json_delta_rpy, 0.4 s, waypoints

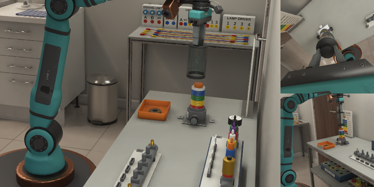R 680 180 345, 0 0 -100, -17 -99 0, 41. Camera 1161 -1556 767, -36 87 -34, 92 39 2

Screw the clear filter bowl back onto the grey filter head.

{"arm": {"position": {"x": 6.9, "y": 22.2, "z": -26.8}, "rotation": {"roll": 0.2, "pitch": -0.3, "yaw": 14.9}, "grip": 0.28}}
